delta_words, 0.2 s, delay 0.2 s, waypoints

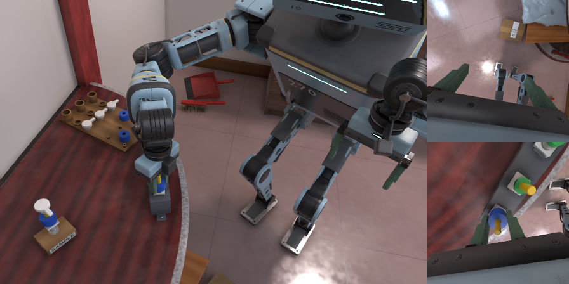R -83 713 555, 0 100 0, 55 0 84, 33. L 349 507 465, 0 100 0, -77 0 63, 110. Base. Camera 805, 6 70 71, 100 -9 0

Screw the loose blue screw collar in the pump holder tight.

R right 1 up 1 near 1 ccw 26 open 10 L right 0 B500500500
